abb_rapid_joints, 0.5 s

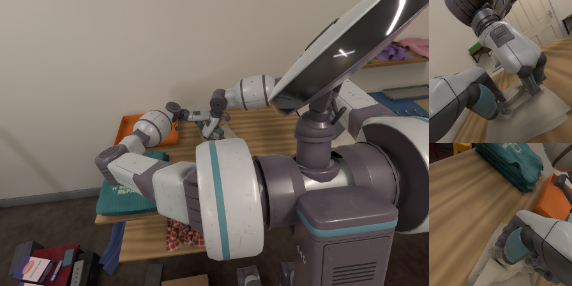R joints 109 11 -103 85 89 -63 -22, 662 150 827, 5 -40 -92, -9 91 -40, 0, tips 21 44 153, 29 63 154, 8 63 156. L joints 82 47 -69 76 133 -57 -84, 763 177 830, 4 -43 -90, -9 90 -43, 0, tips 22 -49 153, 30 -66 155, 7 -61 153. Torso joints 454. Base. Camera -178 213 1660, 71 -3 -71, -11 -99 -6
T_ROB_R: MoveAbsJ [109.1,11.0,-103.1,85.0,89.1,-62.5,-22.2], vmax, fine, tool0;
T_ROB_R: g_MoveTo 0.0;
T_ROB_R: Set_thumb [20.8,44.0,153.3];
T_ROB_R: Set_index [28.8,63.4,154.2];
T_ROB_R: Set_middle [7.9,62.8,155.6];
T_ROB_L: MoveAbsJ [81.8,47.5,-69.5,76.4,133.4,-56.6,-84.3], vmax, fine, tool0;
T_ROB_L: g_MoveTo 0.0;
T_ROB_L: Set_thumb [22.3,-48.8,152.6];
T_ROB_L: Set_index [30.3,-66.2,155.3];
T_ROB_L: Set_middle [6.6,-61.1,153.0];
Set_torso [454.3];
Set_base [0.0,0.0,0.0];

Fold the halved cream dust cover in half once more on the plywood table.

T_ROB_R: MoveAbsJ [110.1,19.4,-99.5,91.7,92.7,-60.3,-26.0], vmax, fine, tool0;
T_ROB_R: Set_thumb [25.9,83.2,135.7];
T_ROB_R: Set_index [28.8,39.8,142.1];
T_ROB_R: Set_middle [6.7,47.9,147.4];
T_ROB_L: MoveAbsJ [89.4,47.1,-75.2,82.7,125.9,-53.1,-72.0], vmax, fine, tool0;
T_ROB_L: Set_thumb [26.4,-84.5,135.0];
T_ROB_L: Set_index [27.9,-39.2,142.1];
T_ROB_L: Set_middle [6.8,-51.6,147.3];
Set_base [0.1,-0.1,0.0];
